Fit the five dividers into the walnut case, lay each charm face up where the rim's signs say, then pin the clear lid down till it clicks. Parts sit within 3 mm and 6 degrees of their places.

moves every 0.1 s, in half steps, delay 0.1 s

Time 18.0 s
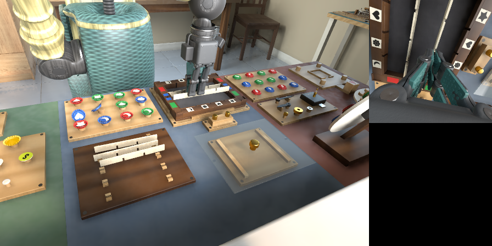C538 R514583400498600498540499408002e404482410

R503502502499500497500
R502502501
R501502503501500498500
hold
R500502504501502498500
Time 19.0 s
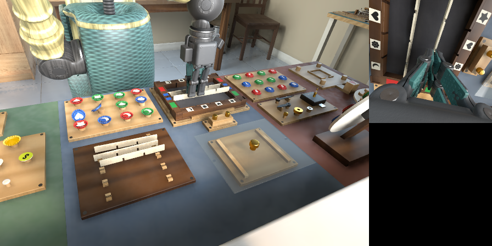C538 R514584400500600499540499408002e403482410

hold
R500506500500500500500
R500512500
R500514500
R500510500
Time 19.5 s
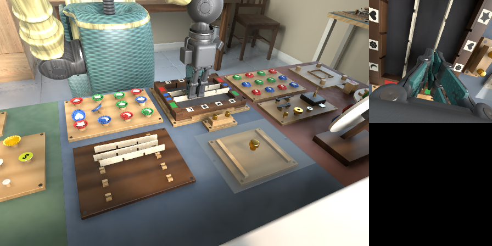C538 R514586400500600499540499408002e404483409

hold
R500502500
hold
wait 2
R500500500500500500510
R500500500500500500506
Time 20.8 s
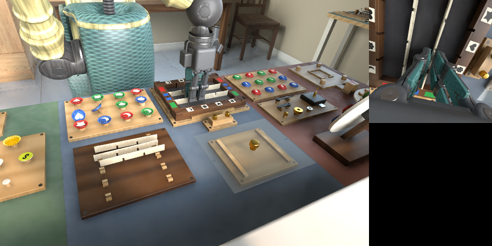C538 R514586400500600499540499408012e403483409

R481456481
R463458460
R445474437500502500500e439508473
R431490421
R424500417502502501500
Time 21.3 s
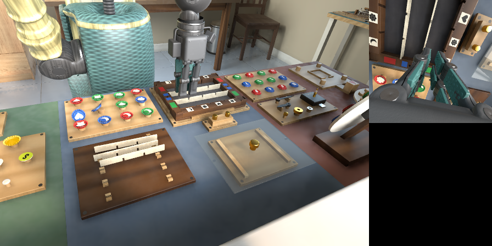C538 R502578387501600499539499408012e389484405

R425500420
R424500417500502500500
R424502414499504502500
R424500414e438522475
R426500418499502502500
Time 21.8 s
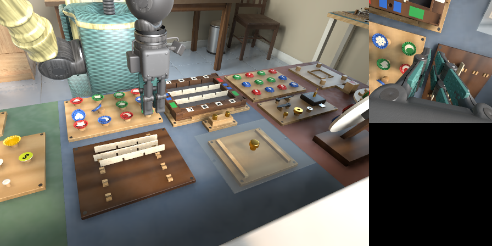C538 R482578364500600500537500407012e371489398

R430500423500502500500
R440500434
R460502454499502502500
R478506475
R492504490
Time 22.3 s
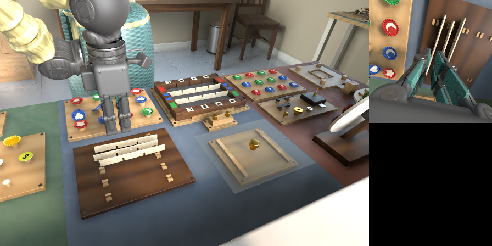C538 R469579349500600500536500407012e361493394

hold
hold
hold
hold
R500512500
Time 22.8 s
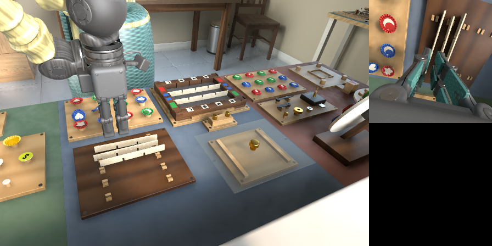C538 R468579349500600500536500407012e361493394

R500526500
R500536500e500510486
R500536500
R501530498
R502524501
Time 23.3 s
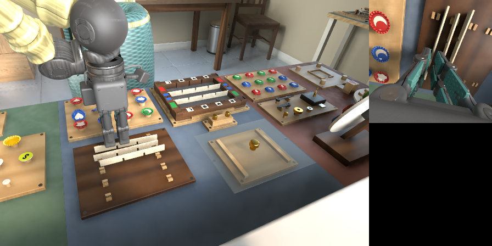C538 R468587349500600500536500407012e362495391

hold
hold
hold
R500500500500498500488
hold
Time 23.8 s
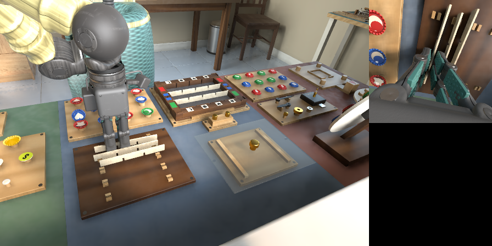C538 R468589349500600500536500407010e362495391

hold
hold
hold
hold
R502484501
R504468505500502500500
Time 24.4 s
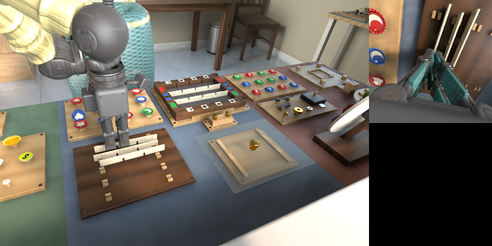C538 R468589349500600500537500407002e362495391

R514452516500508500500
R524446529500514500500
R540458549499530502500
R556476566499546502500e558458551
R565490576502552501500
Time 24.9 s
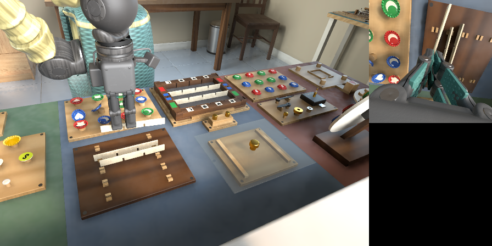C538 R475577357500600500520500402002e369487401

R566498579503552499500
R568500580500550500500
R569500581500550500500
R568500580500550500500e565478550
R566500579501550498500e545496512
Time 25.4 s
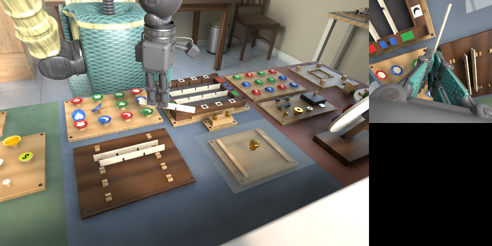C538 R493577378499600500472499404002e390477418

R566500579503552499500e535506489
R567500582503552499500e541506495
R567500582503550499500e547504504
R568498580500550500500e551502509
R569500579500550500500e554502512
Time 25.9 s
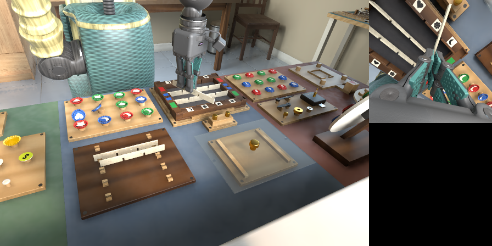C538 R511577400498600501431500428002e402478419

R564502578501548498500e553506510
R554504565501542498500e548502518
R541510547503534499500e539504513
R526518530503520499500e524510492
R510522511e510512476
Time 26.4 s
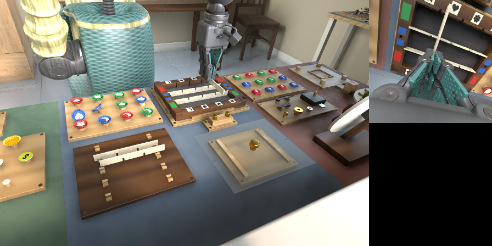C538 R525578417498600502409499459002e414479423

R501512503e500506481
Re500502493
R500500500
hold
hold
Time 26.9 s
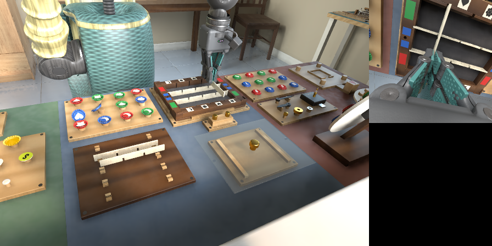C538 R526581418499600502408500460002e414480420

hold
R501506498
R502512497501498498500
R502514497
R501508498
R500504500500502500500
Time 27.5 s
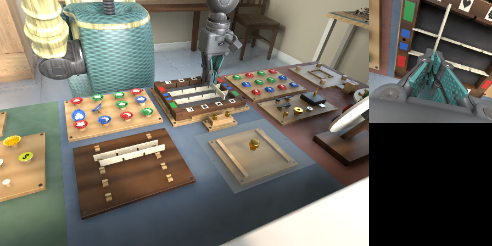C538 R526583417500600503409501459002e415481419

hold
R497502501502502501500
R496504500
R499504497
R502502497498500499500
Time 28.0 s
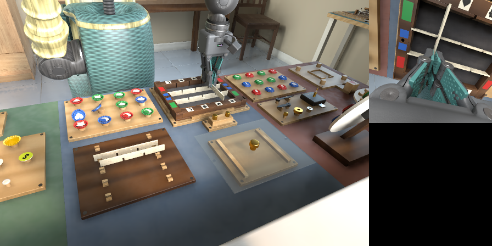C538 R526584417500600503408501460002e415481419

R502502497
R501502498496498500500
R503504499497500501500
R504504500498502499500
hold
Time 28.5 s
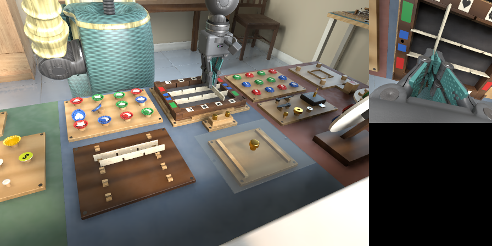C538 R526584417499600502408500460002e416480420

R503502499498502499500
R502504501498500499500
R500504500497498498500
R500504500
hold
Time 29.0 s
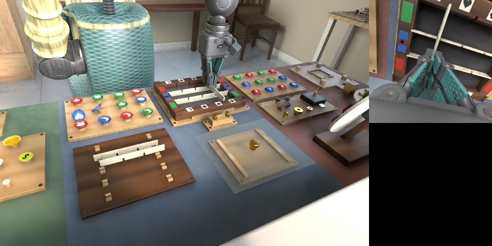C538 R526585417501600500408501460002e416480421

R500500500
hold
hold
R498504499
R497506501
R502506501
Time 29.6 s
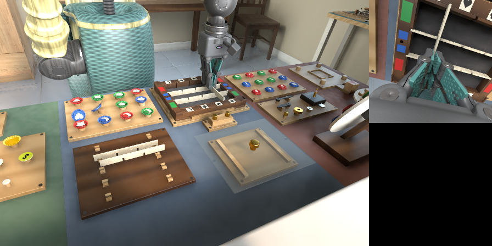C538 R526586417501600500408501460002e415480421

R504504500
R503504499
R497504501
R497508501
R500510500
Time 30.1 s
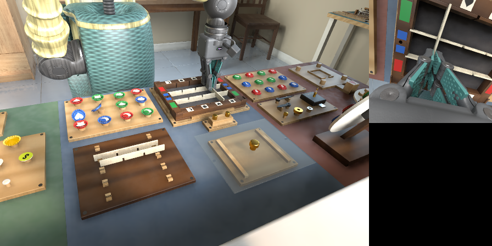C538 R526587417501600500408501460002e416480421

hold
R500502500
hold
hold
R500500500500500500510
R500500500500500500506
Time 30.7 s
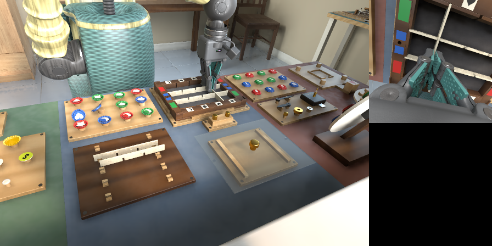C538 R526588417501600500409501460004e416480421

hold
hold
hold
hold
R498484499e492500495
R497466493500498500496
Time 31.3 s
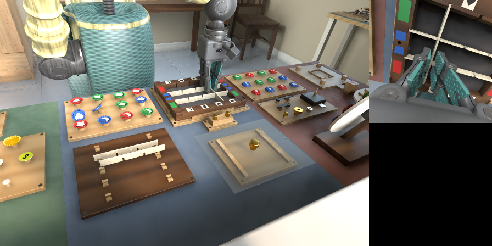C538 R526587417501600500409501460012e416480420

R484456476500486500500
R472458459500472500500
R455472432500456500500
R443490414500444500500e430534409
R437502408500440500500e427544402
